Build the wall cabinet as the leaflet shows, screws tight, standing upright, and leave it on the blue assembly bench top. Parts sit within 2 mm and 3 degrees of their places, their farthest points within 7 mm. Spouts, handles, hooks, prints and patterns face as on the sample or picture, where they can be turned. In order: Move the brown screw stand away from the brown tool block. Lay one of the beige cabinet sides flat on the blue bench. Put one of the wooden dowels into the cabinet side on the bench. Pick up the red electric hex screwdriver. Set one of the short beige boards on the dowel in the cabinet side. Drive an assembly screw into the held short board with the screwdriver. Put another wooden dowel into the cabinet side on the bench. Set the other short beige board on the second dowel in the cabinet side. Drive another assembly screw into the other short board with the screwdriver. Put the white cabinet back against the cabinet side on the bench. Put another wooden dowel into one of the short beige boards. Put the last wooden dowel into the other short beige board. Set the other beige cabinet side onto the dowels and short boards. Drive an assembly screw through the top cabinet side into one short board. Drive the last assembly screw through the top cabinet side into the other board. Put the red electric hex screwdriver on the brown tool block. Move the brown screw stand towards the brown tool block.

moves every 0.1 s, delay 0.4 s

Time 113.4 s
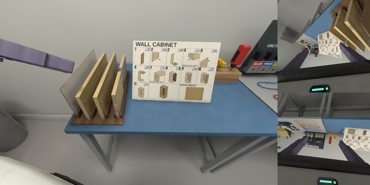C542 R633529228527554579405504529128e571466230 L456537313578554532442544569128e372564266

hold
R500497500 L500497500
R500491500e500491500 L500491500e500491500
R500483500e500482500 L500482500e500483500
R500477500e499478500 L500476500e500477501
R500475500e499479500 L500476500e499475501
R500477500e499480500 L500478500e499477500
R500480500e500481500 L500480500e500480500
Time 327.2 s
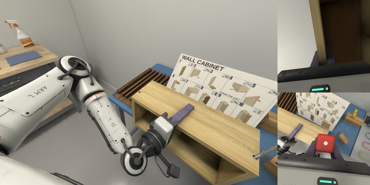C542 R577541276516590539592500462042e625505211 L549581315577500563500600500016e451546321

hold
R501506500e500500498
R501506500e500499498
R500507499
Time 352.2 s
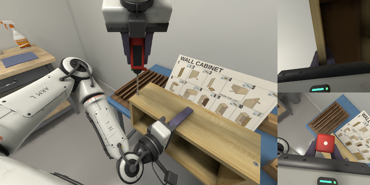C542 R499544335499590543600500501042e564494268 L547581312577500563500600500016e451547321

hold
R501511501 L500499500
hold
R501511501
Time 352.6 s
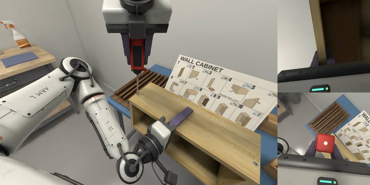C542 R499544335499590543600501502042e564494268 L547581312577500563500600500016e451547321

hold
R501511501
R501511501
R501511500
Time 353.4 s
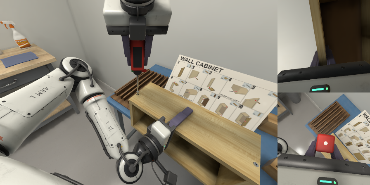C542 R499545335499590543600501502042e564495268 L547581312578500563500600500016e451547321

hold
R501512501
hold
R501512501
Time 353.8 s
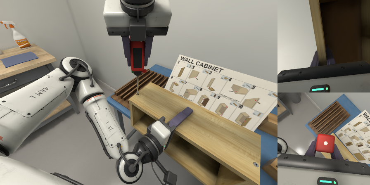C542 R499545335499590543600501502042e564495268 L547581312578500563500600500016e451547321

hold
R501512501
hold
R501512501
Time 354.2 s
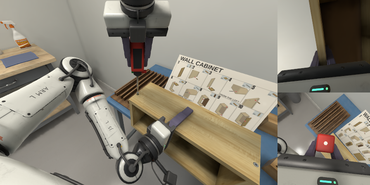C542 R499546335499590543600500502042e565495269 L547581312578500563500600500016e451547321

hold
R501512501
hold
R501512501
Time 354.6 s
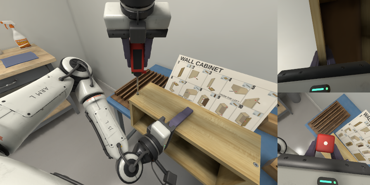C542 R499546335499590543600500503042e565495269 L547581312578500563500600500016e451547321

R501512501
R501512501
hold
hold
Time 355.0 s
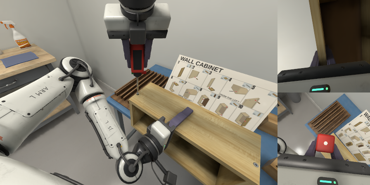C542 R499547335499590543600500503042e565495269 L547581312578500563500600500016e451547321

hold
hold
hold
hold
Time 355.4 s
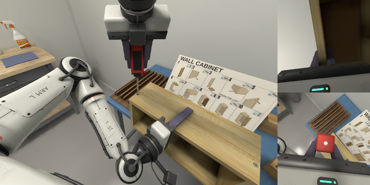C542 R499547335499590543600500503042e565496269 L547581312578500563500600500016e451547321

hold
R501507500
R501506500
R501505500
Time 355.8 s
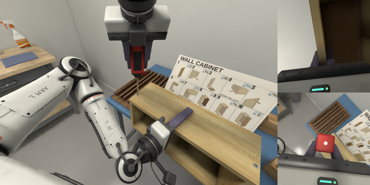C542 R499548335499590543600500503042e565496269 L547581311578500562500600500016e451547321

hold
hold
R501505500
hold
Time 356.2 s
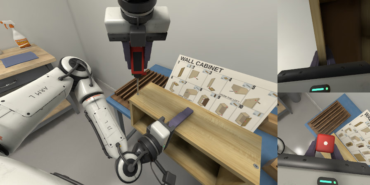C542 R499548335499590543600500504042e565496269 L547581311579500562500600500016e451547321

hold
hold
R500505499
hold
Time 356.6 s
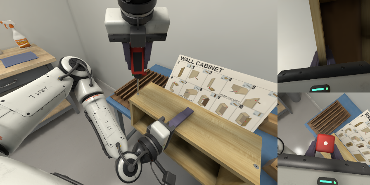C542 R499549335499590543600499504042e565496269 L547581311579500562500600500016e451547321

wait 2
R500501499498502501500
R500496499498499501500
R500494499499497501500
R500491499500496500500
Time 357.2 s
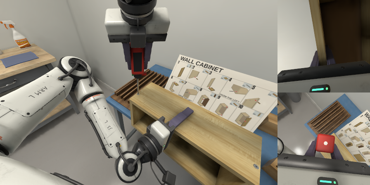C542 R500549335499590543600499504042e565496269 L547581311579500562500600500016e451547321

R500484499
R503478499
R518478497500505500500e508488491
R536481495501510500500e520487487
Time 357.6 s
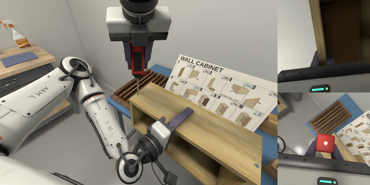C543 R499548335497591542600500507042e566496269 L547581311578500563500600500016e451547320

R552486493502514500500e532489484
R560492492501517499500e536493483
R564494491501518499500e536495481
R564494491501518499500e534497480
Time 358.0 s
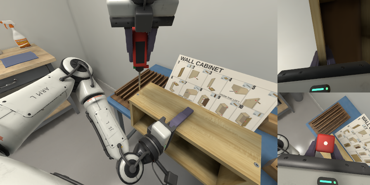C542 R503540335498591542600500506042e567493267 L547581311578500563500600500016e452547320

R564493491501518499500e532498479 L500498500500499500500
R563494490501518500500e530499479
R563494490501518500500e529501478
R563494490502519500500e526502479
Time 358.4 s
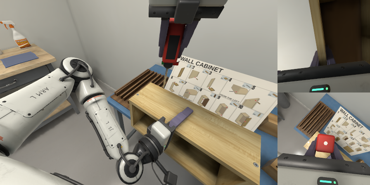C542 R528536331508590544598500482042e582490259 L547581311578500563500600500016e451547320

R562494490502519501500e524504479 L497495502499499499500
R562494490501519501500e522505480 L493490505497499496500
R562493490501519501500e520505481 L486480512493499492500
R561493489501519501500e518505482 L484471515489499486500
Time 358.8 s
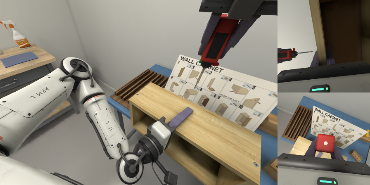C542 R557534328520589541590500456042e596490249 L547581311577500563500600500016e451547320

R561494488501519501500e515506484 L496466512486499482500
R562495489501519501500e513507487 L515465505485499480500
R563497489501519502500e511506489 L536469494485500480500
R562499488501519501500 L548476488486501481500
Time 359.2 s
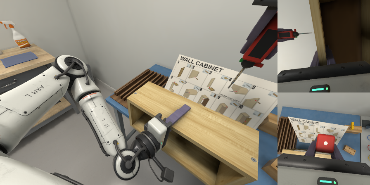C543 R585532323530589536573503432042e607492240 L544578314577500563504600496016e446545321

R559503488500519501500 L545480490485503480500e534518494
R557508489500519501500 L530482500483503479500e517515495
R555513490500518500500 L498487516481502477500e484515500
R554518490500517500500 L469492530481501477500e453514503
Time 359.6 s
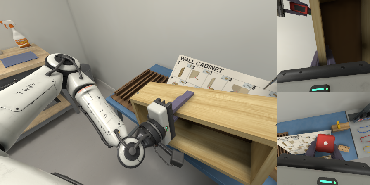C543 R613530319536589527550506414042e613495234 L549566318574494567527593477016e446546321

R551523491499517500500 L455500537482500477500e440516500
R549528491498516500500 L454507538482498478500e444518494
R549534492498515500500 L457515536482497479500e450519490
R548537491498515500500 L458521534482498479500e455518486
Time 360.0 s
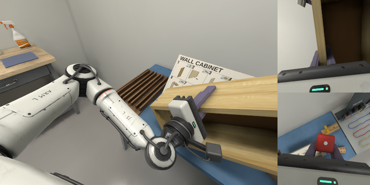C542 R639535314540590516523507403042e616499233 L560560318574489567549577458017e453552320

R547538492498515500500 L461528532482498479500e460517485
R543537493498514499500 L465532528483498480500e469519484
R531528496499510499500 L476523519488499487500e480513488
R517517498500505499500 L485511511495499495500e489503494
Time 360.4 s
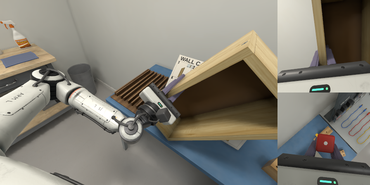C542 R662547310541591503498504400042e618506237 L541560335571484569566548443017e426556318

R511512499500503499500 L491506507497499498500e494500497
R511512499499503499500 L491506507497499498500e494500497
R510514499499504500500e479520531 L491506508497499497500e494500497
R507515499e484518523 L491506508497499497500
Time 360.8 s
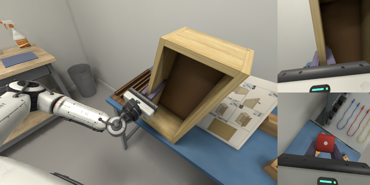C543 R681563306540591491477501403042e616515247 L526571347566482573575513436016e411562311

R504518498e501511504 L491505507497499498500
R502512499e508503494 L494502504498499499500
hold
hold
